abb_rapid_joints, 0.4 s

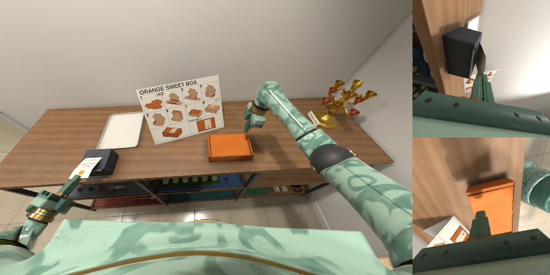R joints 52 18 -41 66 89 -116 -30, 544 -176 141, -3 17 -99, -99 -10 1, 0. L joints -6 74 -69 71 -83 -91 125, 287 538 105, 97 -23 -7, 7 1 100, 0. Torso joints 431. Base. Head 2 54. Camera 110 3 659, 59 2 -81, 3 -100 0
T_ROB_R: MoveAbsJ [51.9,18.5,-41.0,66.1,89.2,-116.4,-29.5], vmax, fine, tool0;
T_ROB_R: g_MoveTo 0.0;
T_ROB_L: MoveAbsJ [-5.7,74.1,-68.9,70.8,-83.3,-91.2,125.2], vmax, fine, tool0;
T_ROB_L: g_MoveTo 0.2;
Set_torso [431.3];
Set_base [0.0,0.0,0.0];
Set_head [2.0,54.0];

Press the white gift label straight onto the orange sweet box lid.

T_ROB_R: MoveAbsJ [51.8,18.5,-41.1,66.3,89.0,-116.4,-29.4], vmax, fine, tool0;
T_ROB_L: MoveAbsJ [-7.2,83.0,-69.1,93.7,-79.2,-83.2,108.7], vmax, fine, tool0;
T_ROB_L: g_MoveTo 0.0;
Set_base [0.2,-0.2,0.0];
Set_head [1.9,54.0];
